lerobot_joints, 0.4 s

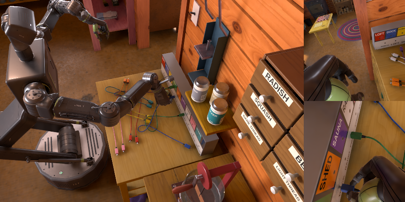R joints 84 27 -88 67 -119 73 -22, 688 -178 54, 58 44 -68, -5 -82 -57, 2, tips 14 34 124, 16 57 125, 7 45 62, -10 43 56, -22 42 51. L joints 90 71 -57 135 81 -87 84, 396 212 246, 8 -36 -93, -97 -23 0, 12, tips 15 -27 125, 15 -65 125, 6 -44 74, -10 -40 66, -21 -39 59. Torso joints 282. Base. Camera 325 -985 1125, 18 59 -78, 96 -28 1
{"right_j1.pos": 83.6, "right_j2.pos": 27.1, "right_j3.pos": -88.1, "right_j4.pos": 66.9, "right_j5.pos": -118.7, "right_j6.pos": 72.7, "right_j7.pos": -22.1, "right_grip.pos": 2, "right_thumb_x.pos": 14.1, "right_thumb_y.pos": 34.0, "right_thumb_z.pos": 123.9, "right_index_x.pos": 15.9, "right_index_y.pos": 57.3, "right_index_z.pos": 125.2, "right_middle_x.pos": 6.5, "right_middle_y.pos": 45.3, "right_middle_z.pos": 62.4, "right_ring_x.pos": -9.9, "right_ring_y.pos": 42.7, "right_ring_z.pos": 55.9, "right_little_x.pos": -22.2, "right_little_y.pos": 41.6, "right_little_z.pos": 51.3, "left_j1.pos": 90.5, "left_j2.pos": 70.8, "left_j3.pos": -57.5, "left_j4.pos": 134.5, "left_j5.pos": 80.8, "left_j6.pos": -86.6, "left_j7.pos": 83.5, "left_grip.pos": 12, "left_thumb_x.pos": 15.3, "left_thumb_y.pos": -27.4, "left_thumb_z.pos": 124.5, "left_index_x.pos": 15.3, "left_index_y.pos": -65.0, "left_index_z.pos": 125.3, "left_middle_x.pos": 6.2, "left_middle_y.pos": -43.7, "left_middle_z.pos": 74.4, "left_ring_x.pos": -9.6, "left_ring_y.pos": -40.1, "left_ring_z.pos": 65.7, "left_little_x.pos": -21.3, "left_little_y.pos": -39.1, "left_little_z.pos": 59.4, "t1.pos": 282.3, "forward.pos": 0.0, "left.pos": 0.0, "turn_left.pos": 0.0}

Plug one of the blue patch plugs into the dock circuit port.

{"right_j1.pos": 83.6, "right_j2.pos": 26.2, "right_j3.pos": -88.1, "right_j4.pos": 65.5, "right_j5.pos": -118.7, "right_j6.pos": 72.6, "right_j7.pos": -22.4, "right_grip.pos": 0, "right_thumb_x.pos": 19.6, "right_thumb_y.pos": 63.9, "right_thumb_z.pos": 110.9, "right_index_x.pos": 21.8, "right_index_y.pos": 29.0, "right_index_z.pos": 111.3, "right_middle_x.pos": 6.5, "right_middle_y.pos": 45.2, "right_middle_z.pos": 62.3, "right_ring_x.pos": -10.0, "right_ring_y.pos": 42.9, "right_ring_z.pos": 55.6, "right_little_x.pos": -21.3, "right_little_y.pos": 41.1, "right_little_z.pos": 50.7, "left_j1.pos": 90.4, "left_j2.pos": 70.8, "left_j3.pos": -57.5, "left_j4.pos": 134.4, "left_j5.pos": 80.7, "left_j6.pos": -86.5, "left_j7.pos": 83.4, "left_grip.pos": 13, "left_thumb_x.pos": 15.3, "left_thumb_y.pos": -27.5, "left_thumb_z.pos": 124.5, "left_index_x.pos": 15.0, "left_index_y.pos": -65.5, "left_index_z.pos": 125.3, "left_middle_x.pos": 6.2, "left_middle_y.pos": -43.6, "left_middle_z.pos": 74.4, "left_ring_x.pos": -9.7, "left_ring_y.pos": -40.1, "left_ring_z.pos": 65.7, "left_little_x.pos": -21.1, "left_little_y.pos": -39.1, "left_little_z.pos": 59.5, "t1.pos": 282.2, "forward.pos": 0.1, "left.pos": 0.0, "turn_left.pos": 0.0}
